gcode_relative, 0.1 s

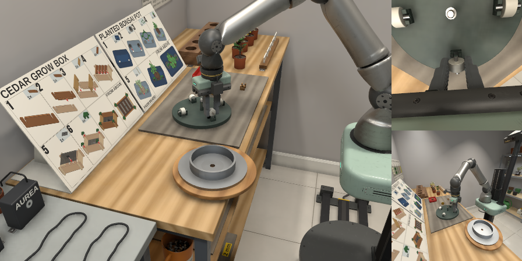R 555 149 56, 0 0 -100, -71 -71 0, 23. Base. Camera 257 1136 636, 28 -80 -53, -95 -33 -2

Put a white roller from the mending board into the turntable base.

G91 G1 X0.0 Y0.4 Z-2.9 A0.0 B0.0 C0.0 S18.0
